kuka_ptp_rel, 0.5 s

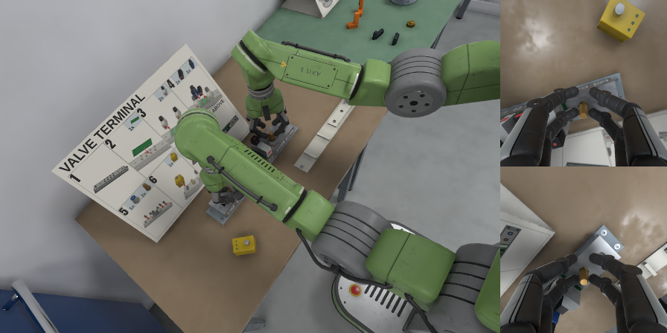R joints -22 21 34 50 130 134 -74, 567 0 60, 0 0 -100, -69 -72 0, 16, tips 18 -16 146, 18 16 146, -18 16 147, -18 -15 146. L joints 1 -1 53 58 125 141 15, 534 202 60, 0 -1 -100, 33 94 -1, 15, tips 18 15 147, 18 -15 147, -18 -15 146, -18 16 147. Torso joints 751. Base. Camera 228 330 699, 42 -28 -86, -77 -61 -18

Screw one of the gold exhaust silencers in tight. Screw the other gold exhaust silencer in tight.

R: GRIP(2.3)
R: SET_thumb({thumb_x 0.0, thumb_y 7.7, thumb_z 0.5})
R: SET_index({index_x 0.0, index_y -8.4, index_z 0.4})
R: SET_middle({middle_x 0.0, middle_y -1.8, middle_z -0.5})
R: SET_ring({ring_x 0.0, ring_y 1.2, ring_z 0.4})
L: GRIP(0.0)
L: SET_thumb({thumb_x 0.0, thumb_y -10.2, thumb_z -0.1})
L: SET_index({index_x 0.0, index_y 10.2, index_z -0.1})
L: SET_middle({middle_x 0.0, middle_y 1.4, middle_z 0.2})
L: SET_ring({ring_x 0.0, ring_y -1.7, ring_z 0.1})
